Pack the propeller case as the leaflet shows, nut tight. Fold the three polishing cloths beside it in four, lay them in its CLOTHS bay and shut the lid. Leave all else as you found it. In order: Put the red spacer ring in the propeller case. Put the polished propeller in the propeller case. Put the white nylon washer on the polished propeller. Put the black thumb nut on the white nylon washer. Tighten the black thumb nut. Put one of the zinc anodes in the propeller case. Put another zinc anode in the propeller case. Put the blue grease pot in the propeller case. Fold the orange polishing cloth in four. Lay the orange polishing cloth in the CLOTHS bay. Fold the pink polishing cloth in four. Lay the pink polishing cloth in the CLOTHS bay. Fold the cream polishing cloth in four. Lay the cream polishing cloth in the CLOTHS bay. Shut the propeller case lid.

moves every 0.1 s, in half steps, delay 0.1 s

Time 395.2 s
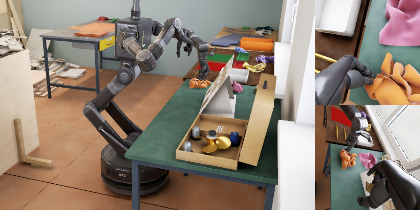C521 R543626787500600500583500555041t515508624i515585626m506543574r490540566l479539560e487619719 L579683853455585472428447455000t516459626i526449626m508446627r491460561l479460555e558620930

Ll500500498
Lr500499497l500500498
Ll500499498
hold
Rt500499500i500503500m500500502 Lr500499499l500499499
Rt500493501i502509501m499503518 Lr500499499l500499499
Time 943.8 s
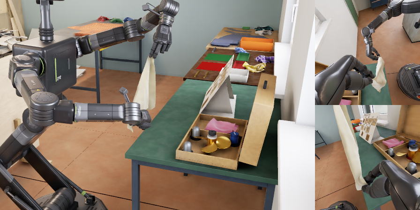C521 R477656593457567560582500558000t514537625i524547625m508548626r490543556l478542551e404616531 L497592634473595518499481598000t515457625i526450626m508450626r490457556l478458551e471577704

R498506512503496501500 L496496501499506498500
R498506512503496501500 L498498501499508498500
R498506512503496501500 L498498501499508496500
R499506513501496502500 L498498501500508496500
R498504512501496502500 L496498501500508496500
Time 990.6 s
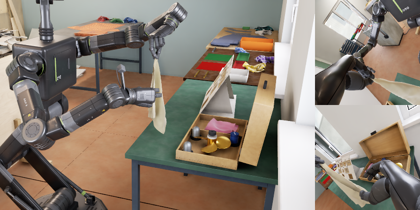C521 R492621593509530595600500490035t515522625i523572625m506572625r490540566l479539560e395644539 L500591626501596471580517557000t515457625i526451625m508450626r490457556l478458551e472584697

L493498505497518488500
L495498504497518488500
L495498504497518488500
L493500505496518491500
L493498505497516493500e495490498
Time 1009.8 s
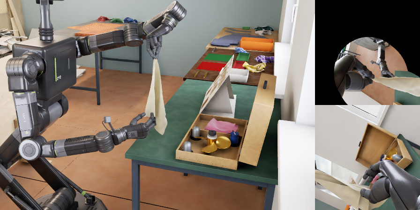C521 R491652605542472587590500457025t515527625i524567626m506567625r490540565l479539559e373680578 L499591626506594466593507536000t515457625i526451625m508450626r490457556l478458551e471581694

hold
hold
hold
hold
hold
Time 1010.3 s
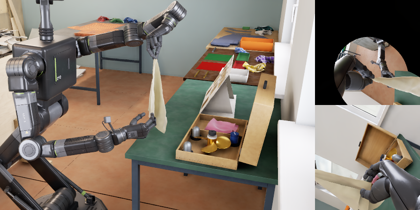C521 R491652605542472587590500457026t515526625i524567625m506567625r490540566l479539559e373680578 L499591626506594466593507536000t515457625i526451625m508450626r490457556l478458551e471581694

hold
hold
hold
hold
hold
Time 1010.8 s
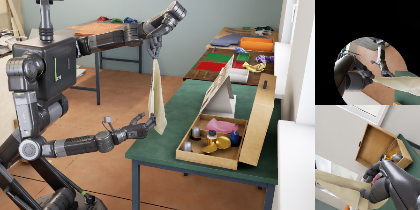C521 R491652605542472587590500457026t515526625i524567625m506567625r490540566l479539559e373680579 L499591626506594466593507536000t515457625i526451625m508450626r490457556l478458551e471581694

hold
hold
hold
hold
hold
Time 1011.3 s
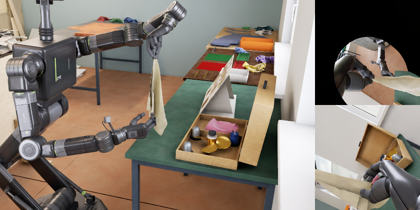C521 R491652605542472587590500457026t515526625i524567625m506567625r490540566l479539559e373680579 L499591626506594466593507536000t515457625i526451625m508450626r490457556l478458551e471581694

hold
hold
hold
hold
hold
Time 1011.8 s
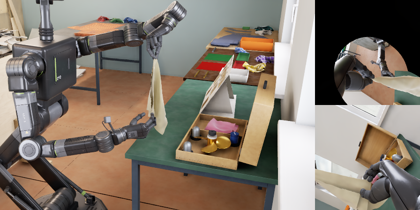C521 R491652605542472587590500457026t515526625i524567625m506567625r490540566l479539559e373680579 L499591626506594466593507536000t515457625i526451625m508450626r490457556l478458551e471581694

hold
hold
hold
hold
hold
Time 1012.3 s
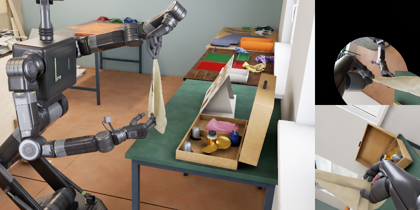C521 R491652605542472587590500457026t515526625i524567625m506567625r490540566l479539559e373680579 L499591626506594466593507536000t515457625i526451625m508450626r490457556l478458551e471581694

hold
hold
hold
hold
hold
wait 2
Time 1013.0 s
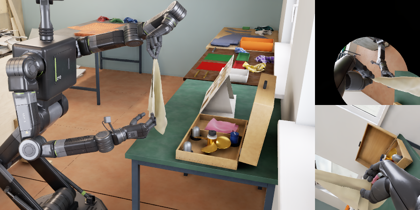C521 R491652605542472587590500457026t515526625i524567625m506567625r490540566l479539559e373680579 L499591626506594466593507536000t515457625i526451625m508450626r490457556l478458551e471581694

hold
hold
hold
hold
hold
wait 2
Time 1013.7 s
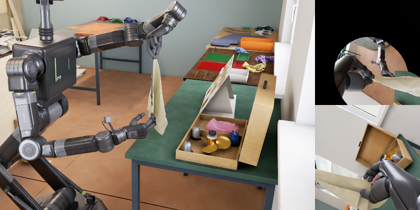C521 R491652605542472587590500457026t515526625i524567625m506567625r490540566l479539559e373680579 L499591626506594466593507536000t515457625i526451625m508450626r490457556l478458551e471581694

hold
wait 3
R500498500t500498500i500502500m500502500
R499500496500498500500
R499502492500496500500
R500504489500494500500
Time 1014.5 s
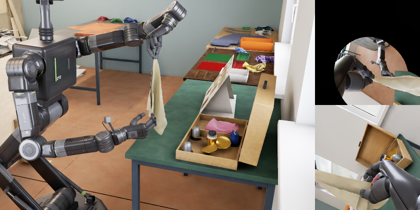C521 R491653604541472587590500457028t515525625i524569625m506569625r490540566l479539559e373680578 L499591626506594466593507536000t515457625i526451625m508450626r490457556l478458551e471581694

R501504491500492500500
R501504491
R501502491499494498500
R500502489499494498500
R500504489498492501500
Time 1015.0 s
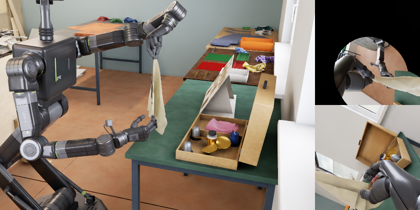C521 R492654602537472589592500462030t515525625i524569625m506569625r490540566l479539559e375679577 L499591626506594466593507536000t515457625i526451625m508450626r490457556l478458551e471581694

R501504491498494501500
R500502494500496500500
R499498498
hold
hold
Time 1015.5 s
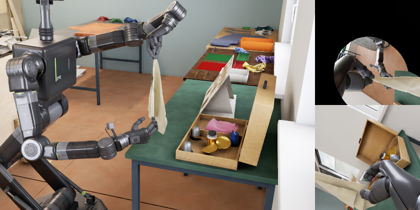C521 R492655599533472590594500466030t515525625i524569625m506569625r490540566l479539559e377678576 L499591626506594466593507536000t515457625i526451625m508450626r490457556l478458551e471581694

hold
hold
hold
hold
hold
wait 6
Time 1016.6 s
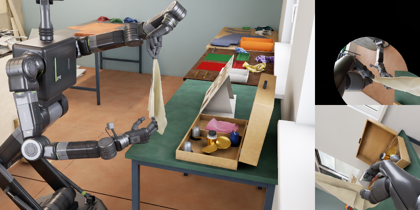C521 R492655599533472590594500466030t515525625i524569625m506569625r490540566l479539559e377678576 L499591626506594466593507536000t515457625i526451625m508450626r490457556l478458551e471581694

hold
hold
hold
hold
hold
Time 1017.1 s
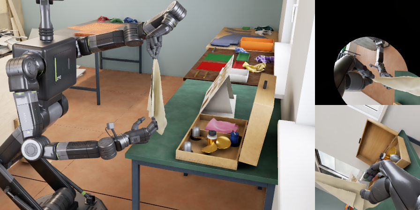C521 R492655599533472590594500466030t515525625i524569625m506569625r490540566l479539559e377678576 L499591626506594466593507536000t515457625i526451625m508450626r490457556l478458551e471581694

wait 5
Rt500499500i500501500m500501500
R501498502500496500500t500497500i500503500m500503500
R503498501500490500500
R509498501498484501500
R511498500498480501500
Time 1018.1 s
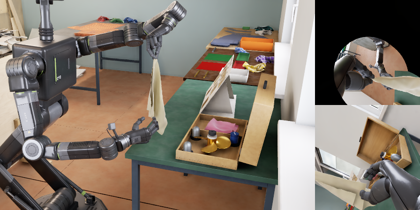C521 R492655600529472592595500470034t515522625i524572625m506572625r490540566l479539559e378678575 L499591626506594466593507536000t515457625i526451625m508450626r490457556l478458551e471581694

R513498499497478499500t500499500
R513500499497478499500
R515498500498478501500
R513498501498476501500
R513498501500478500500
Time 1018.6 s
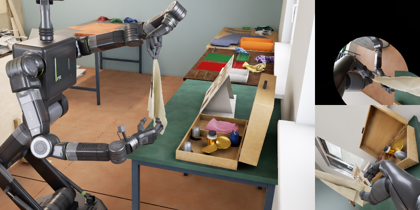C521 R496656600511474596599500489036t515521624i524572625m506572625r490540566l479539559e388673571 L499591626506594466593507536000t515457625i526451625m508450626r490457556l478458551e471581694

R512500502500480500500
R510500503498484501500
R504498500497488499500
R503496501497492499500
R500496500500496500500
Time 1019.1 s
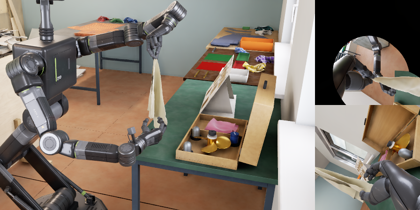C521 R498656600497474597600500503036t515521624i524572625m506572625r490540566l479539559e398668569 L499591626506594466593507536000t515457625i526451625m508450626r490457556l478458551e471581694

hold
hold
hold
R497498503t500503500i500497500m500497500
R496498506500502500500t500505499i500498500m500498500
R492498507500504500500t500501500i499500500m500500501
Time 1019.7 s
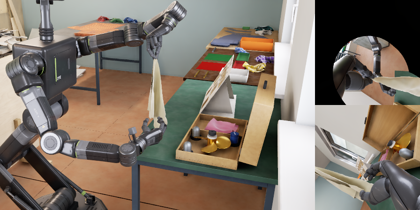C521 R498656600496474596600500504033t515523624i524571625m506571625r490540566l479539559e399667569 L499591626506594466593507536000t515457625i526451625m508450626r490457556l478458551e471581694

R489498511500506500500t500502500i500499500m500499500
R489498511502506499500t501508499i500496500m500496499r500500499l500501499
R489496511502504499500t500502500i500499500m500498499r500500501l501500500
R492496512502504499500t500498500
R492496512i500501500m500501501r500500501l500500501
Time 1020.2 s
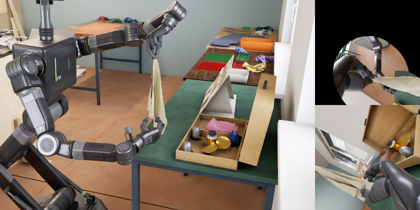C521 R496656602500473596600500500025t515528624i524568625m506568625r490540566l479539559e395670570 L499591626506594466593507536000t515457625i526451625m508450626r490457556l478458551e471581694

R494496513500502500500
R497496514500502500500t500499500
R498494516
R498496516
R499496513
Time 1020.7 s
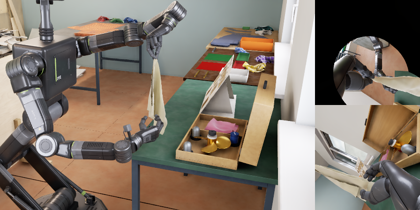C521 R495655605502473596600500498030t515524624i524569625m506569626r490540566l478539560e393671571 L499591626506594466593507536000t515457625i526451625m508450626r490457556l478458551e471581694

R499496513
R499494513
R499494513
R501494513
R501496513
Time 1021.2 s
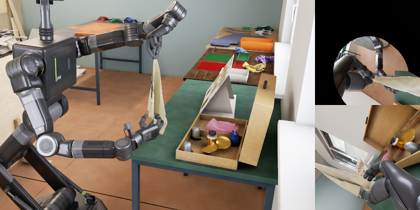C521 R495655608501473596600500498030t515524624i524569625m506569626r490540566l478539560e393672573 L499591626506594466593507536000t515457625i526451625m508450626r490457556l478458551e471581694

R501496513e501500497
R500496511e501500497
R499496509
hold
hold
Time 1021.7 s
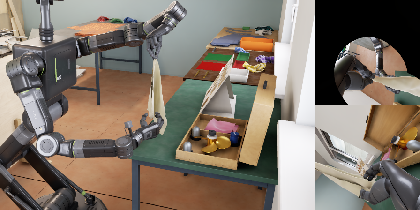C521 R496654610501473596600500498030t515524624i524569625m506569626r490540566l478539560e393672573 L499591626506594466593507536000t515457625i526451625m508450626r490457556l478458551e471581694

hold
R500498506
R504498509
R504498511
R504498509
hold
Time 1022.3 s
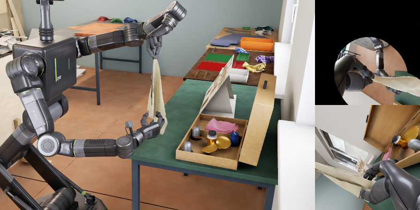C521 R497654612501473596600500498030t515524624i524569625m506569626r490540566l478539560e394672574 L499591626506594466593507536000t515457625i526451625m508450626r490457556l478458551e471581694

R500498504
hold
Rt500504500i500495500m500495500
hold
Rt500504500i500495500m500494500
Rt500504500i500495500m500494500
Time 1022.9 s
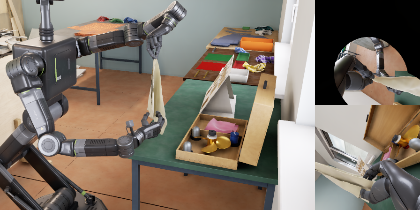C521 R497654612501473596600500498024t515527624i524566625m506566626r490540566l478539560e394672574 L499591626506594466593507536000t515457625i526451625m508450626r490457556l478458551e471581694

Ri500495500m500494500
Rt500504500i500495500m500494500
Rt500504500i500495500m500494500
Rt500504500i500495500m500494500
Rt500504500i500495500m500494499
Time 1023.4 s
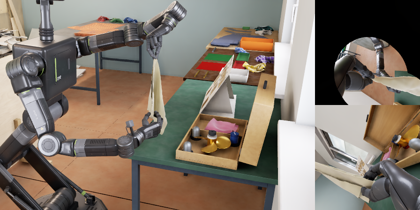C521 R497654612501473596600500498011t515532624i524559625m506557626r490540566l478539560e394672574 L499591626506594466593507536000t515457625i526451625m508450626r490457556l478458551e471581694

Rt500504500i500495500m500494499
Rt500504500i500495500m500494500
Rt500504500i500494499
Rt500505500i500494499m500496500
Rt500507500
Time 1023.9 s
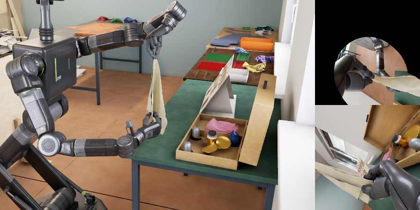C521 R497654612501473596600500498000t515536625i524552626m506550626r490540566l478539560e394672574 L499591626506594466593507536000t515457625i526451625m508450626r490457556l478458551e471581694

Rt500504499i499499500
Rt500512496i498495498m499494496r500500499l501500499
Rt501519493i497491496m499490494r500500497l501500497
Rt502523492i497489496m499489494
Rr500500497
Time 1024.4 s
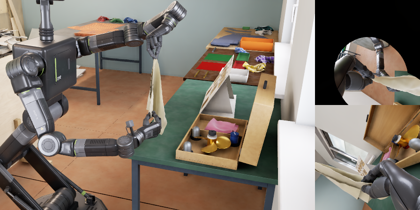C521 R497654612501473596600500498000t515536625i524549625m507549626r490540565l479539559e394672574 L499591626506594466593507536000t515457625i526451625m508450626r490457556l478458551e471581694

Rr500500497l501500497
hold
Rr500500497
Rr500500497l500500498
Rl500500498
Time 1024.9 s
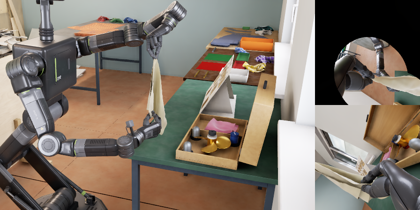C521 R497654612501473596600500498000t515537625i525548625m508549627r490540561l479539555e394672574 L499591626506594466593507536000t515457625i526451625m508450626r490457556l478458551e471581694

Rr500501497l500500498
Rl500501498
hold
Rr500501499
Rl500501499
Rr499501499
R497496497498500501500r499501499
R496494491496502500500r499502499l500501500 L497498503499500498500
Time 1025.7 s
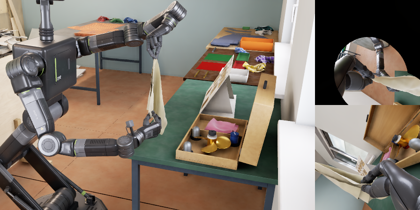C521 R497654612501473596600500498000t515537625i525548625m508549627r490541557l478541551e394672574 L499591626506594466593507536000t515457625i526451625m508450626r490457556l478458551e471581694

R496492489496502500500
R494492490496502500500 L497500503499502498500
R494492490496500500500
R494494490494500500500
R496492489 L497498503497502499500
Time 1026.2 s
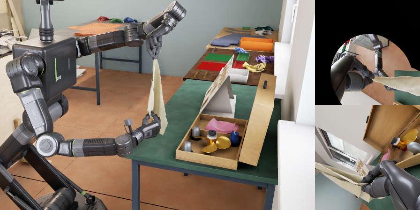C521 R496653610503476597600500497000t515537625i525548625m508549627r490543556l478542551e393672571 L499591627507593465593506535000t515457625i526451625m508450626r490457556l478458551e471581695

R496492489496502500500
R496492489496502500500
R494494491494502500500 L497500503
R494494491494500500500 L497500503500502500500
R494492490494500500500 L497500503499502498500
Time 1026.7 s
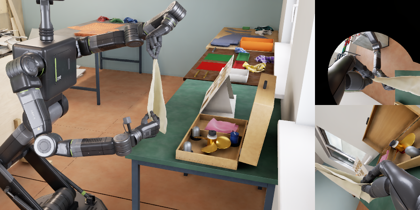C521 R496652607503480598600500497000t515537625i525548625m508549627r490543556l478542551e392671568 L499591627507593464594506535000t515457625i526451625m508450626r490457556l478458551e471582695

R494492490496502500500
R494492490496502500500
R494492491496502500500 L497498503498502501500
R496490491494500500500 L498500505
R494492491494500500500 L498500505499502498500
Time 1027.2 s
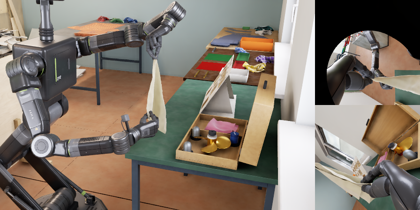C521 R494651604505485599600500495000t515537625i525548625m508549627r490543556l478542551e391670565 L499592627507593463594506533000t515457625i526451625m508450626r490457556l478458551e471582696

R494492491494500500500
R494492490496502500500 L497498503499502498500
R494490490496502500500
R494492491494502500500 L497500503
R494492491494502500500 L497500503497502499500
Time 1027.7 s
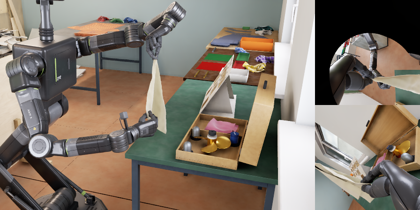C521 R493650601506490599600500494000t515537625i525548625m508549626r490543556l478542551e390669562 L499592627507593463595505532000t515457625i526451625m508450626r490457556l478458551e471583696

R494490491494502500500 L498500505
R494490491494500500500
R494490491494500500500 L495500504
R494490491494502500500 L495500504499502498500
R494490491494502500500 L498500505
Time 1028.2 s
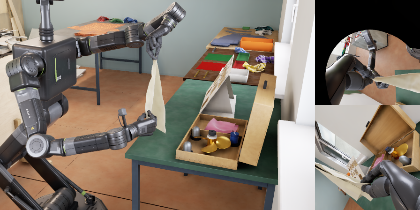C521 R492648599506495600600500494000t515537625i525548625m508549626r490543556l478542551e388667558 L498593628507592462595505531000t515457625i526451625m508450626r490457556l478458551e472584697

R494490491 L498498505497502499500e502498506
R494490491496500500500 L498500505e502498506
R494490491494502500500 L498500505e501500504
R493490492494502500500 L498500505500502500500e501500502
R493490492494502500500 L498500505
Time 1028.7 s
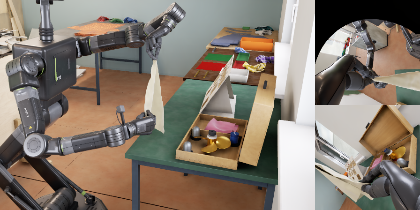C521 R492647596508500600600500492000t515537625i525548625m508549626r490543556l478542551e387665555 L498593628508592461595505530000t515457625i526451625m508450626r490457556l478458551e472584699

R494492491494500500500 L498500505497502499500
R495490493494500500500 L496500506
R495490493494502500500 L496500506
R493490494494502500500e495488481 L498500505499502498500
R493490492494502500500 L497500503
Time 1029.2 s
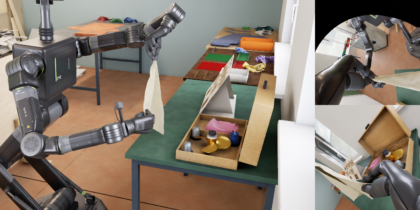C521 R491645594509505599600500491000t515537625i525548625m508549626r490543556l478542551e386663552 L498594629508591460596505529000t515457625i526451625m508450626r490457556l478458551e472584700

R494490491494502500500 L497500503
R494488491494502500500 L498500505498502501500
R495490493494500500500 L498502507
R495488493494500500500 L498502507497502499500
R493490494494502500500 L496500506
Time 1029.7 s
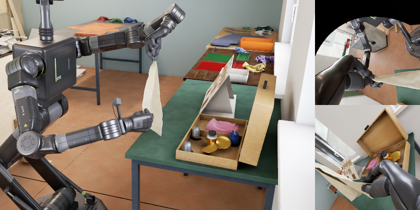C521 R489643591510511599599500490000t515537625i525548625m508549626r490543556l478542551e385660548 L498594630507591459596505527000t515457625i526451625m508450626r490457556l478458551e473585701

R493488494494502500500 L496500506499502498500
R493490494494502500500 L496500506
R495488493494500500500 L498500505497502499500
R495490493494502500500 L498500505
R495488493494502500500 L498502505
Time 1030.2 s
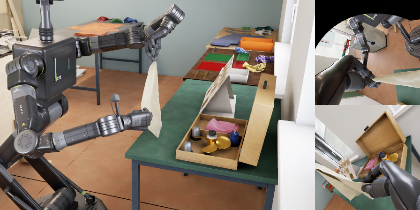C521 R488641589511516598599500489000t515537625i525548625m508549626r490543556l478542551e384658545 L498595630508590458597504526000t515457625i526451625m508450626r490457556l478458551e473586702

R493488494494502500500 L496502506500502500500
R494486496492500501500 L497500508
R494488496492500501500 L497500508497502499500
R493486494494502500500 L498500507497502499500
R493488494494502500500 L498502505
